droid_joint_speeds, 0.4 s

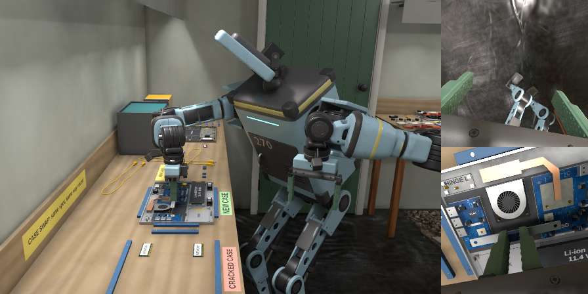R joints 111 18 -82 91 81 -95 107, 518 -47 56, 0 0 -100, -58 -81 0, 15. L joints 137 90 -92 135 -80 100 -106, 334 389 152, 0 0 -100, 47 -88 0, 110. Torso joints 363. Base. Camera 1128 1029 591, -57 -77 -28, -80 59 1

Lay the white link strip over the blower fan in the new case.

[-0.02, -0.01, -0.01, -0.02, -0.01, 0.01, -0.03, 0.90, 0.00, 0.00, 0.00, 0.00, 0.00, 0.00, 0.00, 0.00, 0.000, 0.000, 0.000, 0.000]
